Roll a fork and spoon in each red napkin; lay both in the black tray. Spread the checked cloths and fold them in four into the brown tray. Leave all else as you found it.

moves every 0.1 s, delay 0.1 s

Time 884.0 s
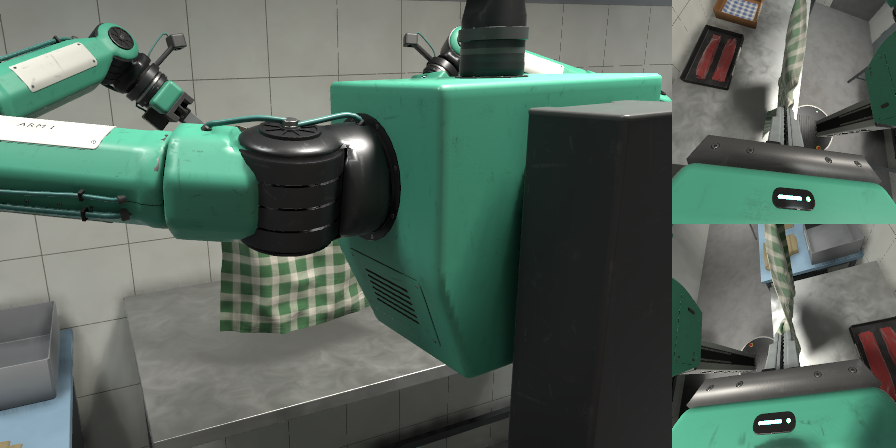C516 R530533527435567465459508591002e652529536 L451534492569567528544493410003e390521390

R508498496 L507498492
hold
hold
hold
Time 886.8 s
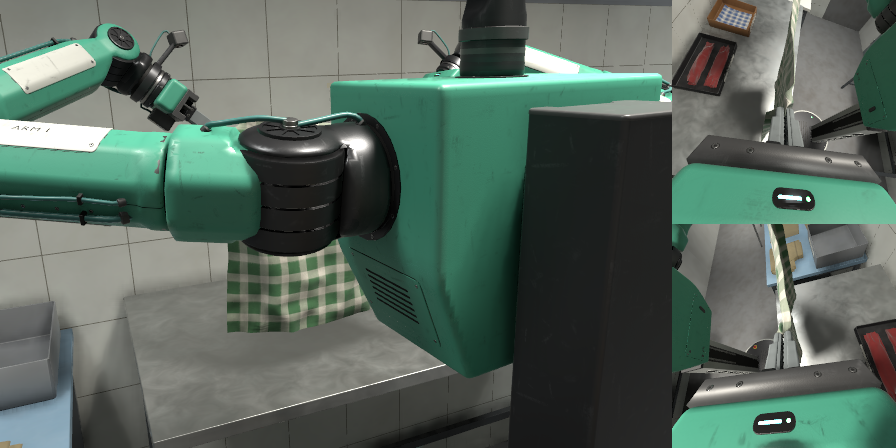C516 R534532526433564462458509590002e656529533 L455532488572564528543491410003e390522387

hold
hold
hold
hold
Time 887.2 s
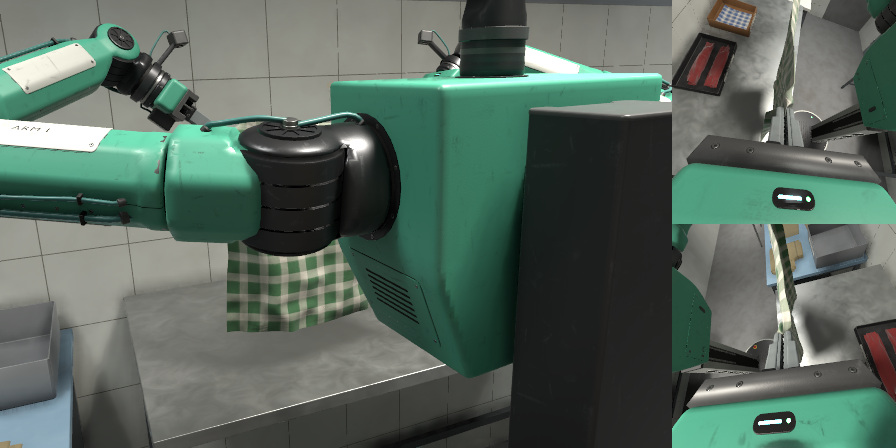C516 R534532526433564462458509590002e656529533 L455532488572564528543491410003e390522387

hold
hold
hold
hold
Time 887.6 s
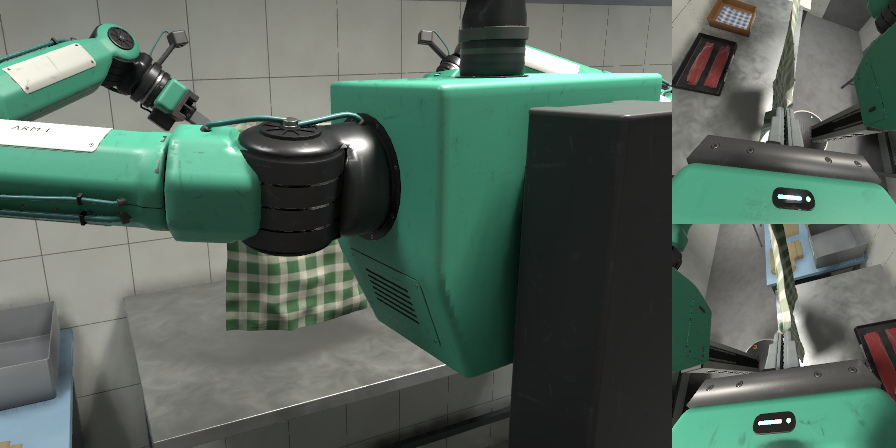C516 R534532526433564462458509590002e656529533 L455532488572564528543491410003e390522387

hold
hold
hold
hold
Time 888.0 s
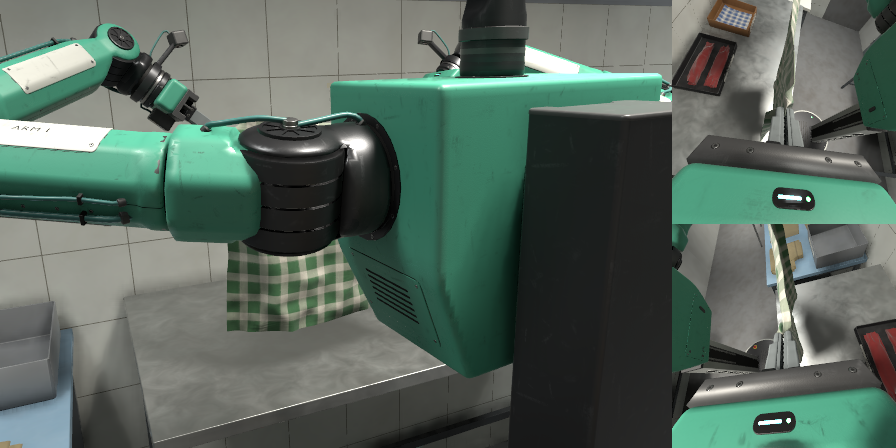C516 R534532526433564462458509590002e656529533 L455532488572564528543491410003e390522387

hold
hold
R504502492499500500500 L503501493498501502500
R507503486497500499500 L506503486495501504500
R511503479496500498500 L510504478492502506500
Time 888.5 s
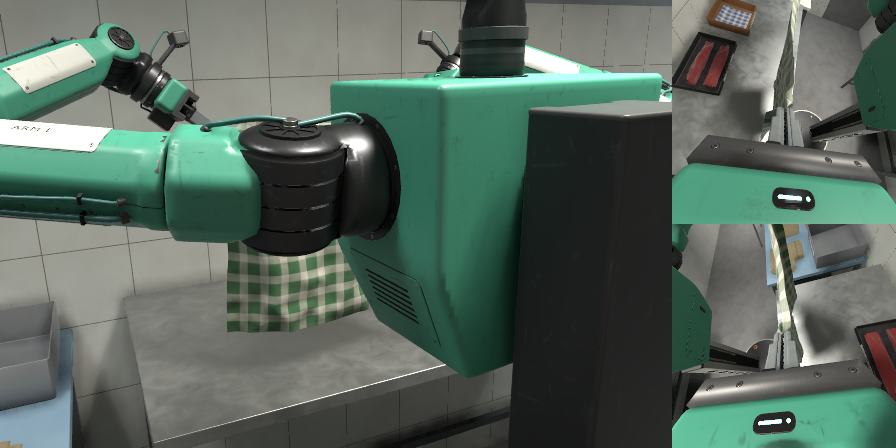C516 R535532525433564462458509590002e657529532 L455532488571565527542491410003e390522387

R515504474495500497500 L512504473491503507500
R516505471494500497500 L513505471490503508500e501491498
R516505471494500497500 L514505470489502508500e501490498
R515505471494500497500 L514505470489502508500e502489501
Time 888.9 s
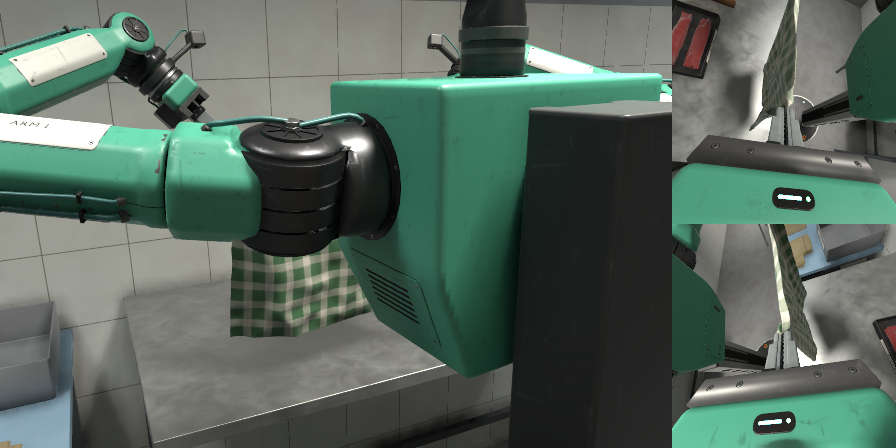C516 R540533514435563458458517589002e662530529 L459534477565574516541483410003e390519386

R515505472494500497500 L513505470489503507500e501492501
R515505472494499498500 L512505471489503507500e501492502
R514505472495499498500 L512505472490503508500e501491503
R513508474495500497500 L512508474490503508500
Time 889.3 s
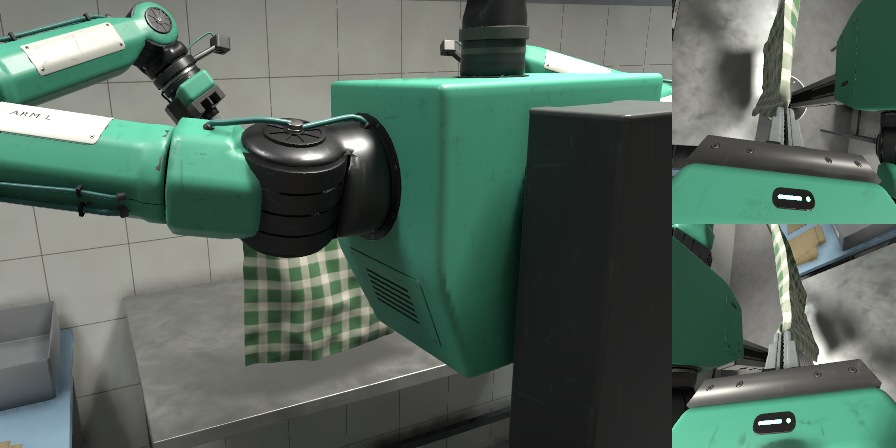C516 R546535502438562452459527587002e668530523 L465536465556583501540474412003e391515385

R512511478495500497500 L511512477489503508500
R509516483497499496500 L508517482491503509500
R507520487500498495500 L505520486494504509500
R504520492502498496500 L503519492496504508500
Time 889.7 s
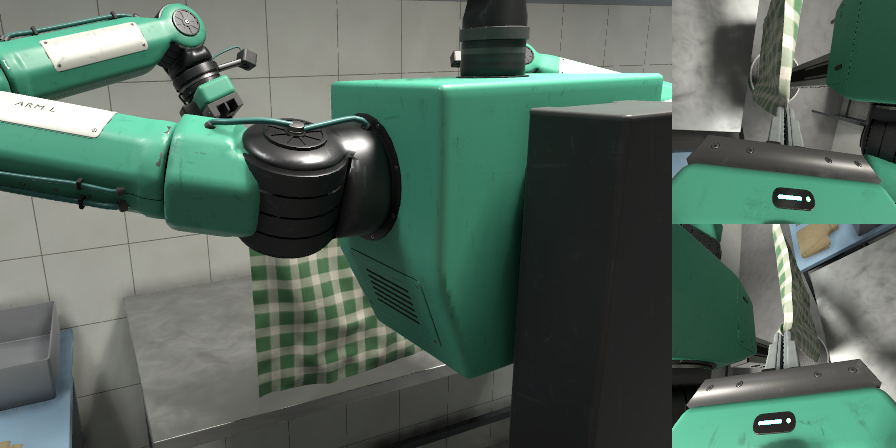C516 R550540493441561448460534585002e672531519 L469541455545588486540466415003e391513389

R502517496502499497500 L501516496497502506500
R501510499 L501510498498501503500
R501504499
hold
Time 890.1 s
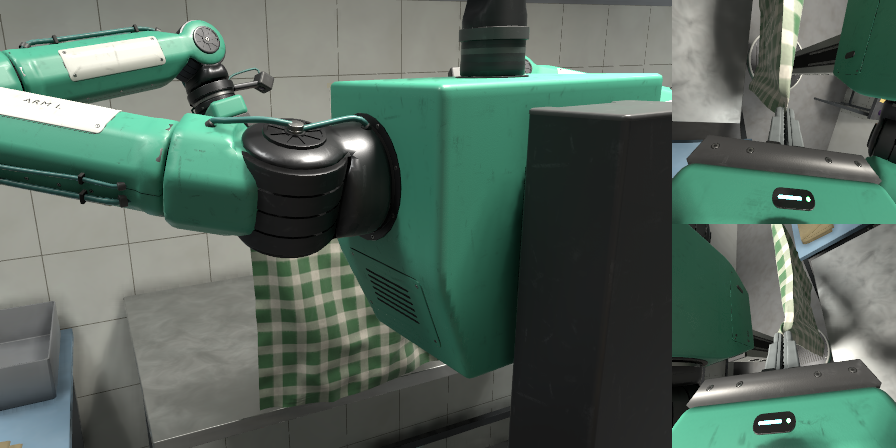C516 R551546491445565448460534585002e672532519 L470547453536591481540466415003e391512393

hold
hold
hold
hold
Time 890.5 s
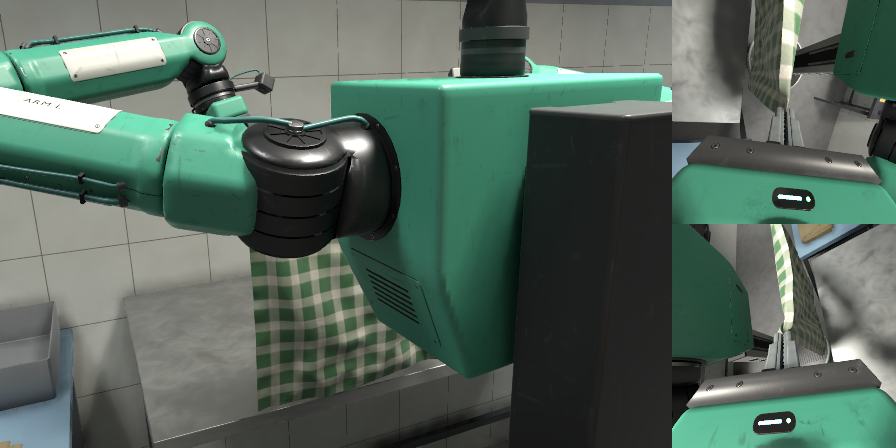C516 R551547491445565448460534585002e672532519 L470547453536591480540466415003e391512393

hold
hold
hold
hold
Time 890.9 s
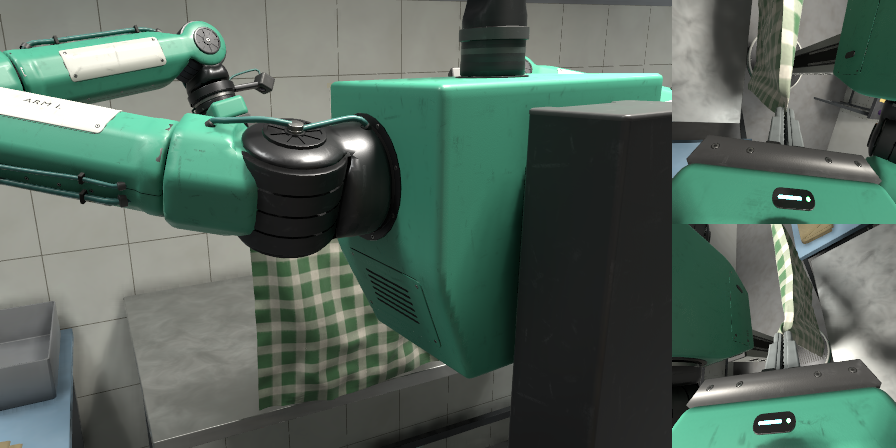C516 R551547491445565448460534585002e672532519 L470547453536591480540466415003e391512393

hold
hold
hold
hold
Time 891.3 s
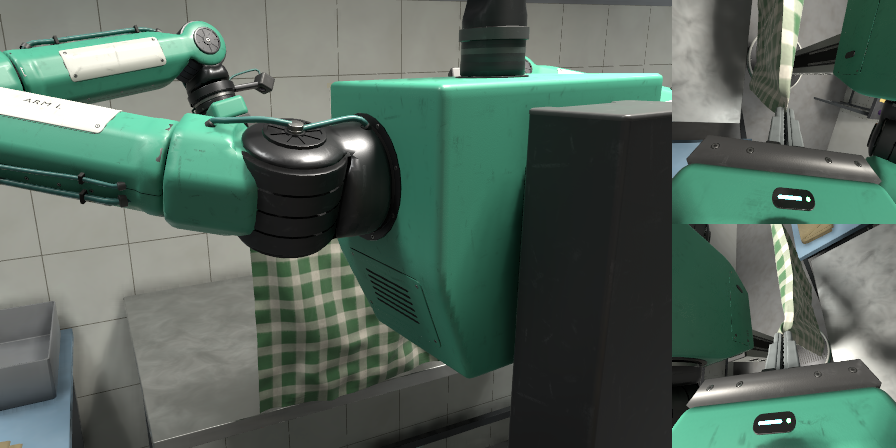C516 R551547491445565448460534585002e672532519 L470547453536591480540466415003e391512393

hold
hold
hold
hold
